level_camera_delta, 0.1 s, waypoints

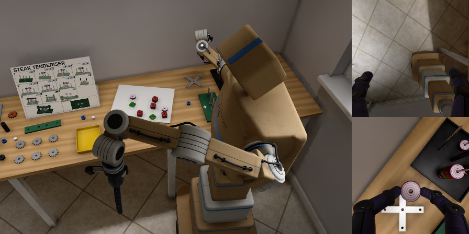R 205 1193 1447, 21 94 26, 76 1 -65, 30, tips 0 -23 146, 0 23 146. L -169 899 434, 0 100 0, -8 0 100, 126, tips 0 75 146, 0 -74 147. Base. Camera 1336, 1 77 64, 100 -1 0

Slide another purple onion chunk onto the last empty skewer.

R616489529500554499485t500509497i500487496 L500500500500500500500 B501500500
